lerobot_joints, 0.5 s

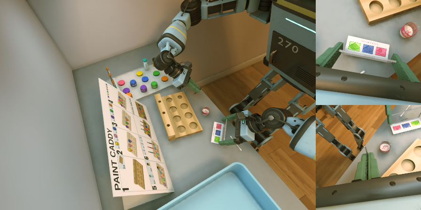R joints 105 36 -94 77 -46 84 -102, 475 -133 101, -54 55 -64, 71 70 0, 3. L joints 106 42 -110 121 34 -46 -120, 471 77 36, 45 -44 -78, -70 -72 0, 106. Torso joints 411. Base. Camera 818 270 683, -19 -56 -80, -90 43 -8
{"right_j1.pos": 104.9, "right_j2.pos": 36.0, "right_j3.pos": -94.3, "right_j4.pos": 76.7, "right_j5.pos": -46.2, "right_j6.pos": 84.0, "right_j7.pos": -101.6, "right_grip.pos": 3, "left_j1.pos": 105.9, "left_j2.pos": 41.7, "left_j3.pos": -110.2, "left_j4.pos": 121.4, "left_j5.pos": 33.6, "left_j6.pos": -45.7, "left_j7.pos": -120.4, "left_grip.pos": 96, "t1.pos": 411.3, "forward.pos": 0.0, "left.pos": 0.0, "turn_left.pos": 0.0}

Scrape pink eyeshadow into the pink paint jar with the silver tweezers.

{"right_j1.pos": 104.9, "right_j2.pos": 36.0, "right_j3.pos": -94.3, "right_j4.pos": 76.6, "right_j5.pos": -46.2, "right_j6.pos": 84.0, "right_j7.pos": -101.6, "right_grip.pos": 0, "left_j1.pos": 116.8, "left_j2.pos": 28.5, "left_j3.pos": -114.2, "left_j4.pos": 109.2, "left_j5.pos": 69.9, "left_j6.pos": -55.0, "left_j7.pos": -136.1, "left_grip.pos": 95, "t1.pos": 411.2, "forward.pos": 0.1, "left.pos": -0.1, "turn_left.pos": 0.0}
